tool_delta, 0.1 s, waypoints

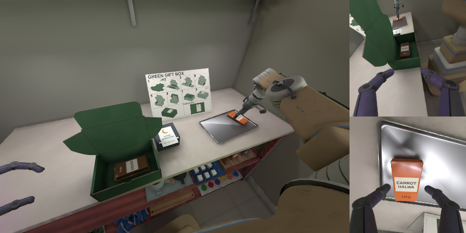R 417 486 583, -15 97 21, -82 0 -57, 76, tips 0 -47 146, 0 46 147. L -391 347 124, 73 57 38, 34 17 -92, 60, tips 0 39 147, 0 -38 146. Base. Head -26 40. Camera 1322, 0 64 76, 100 0 0

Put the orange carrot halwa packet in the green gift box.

R504500516500499500501t500500500i500500500 L500500500500500500499t500500499i500499501 B500499500 E504501
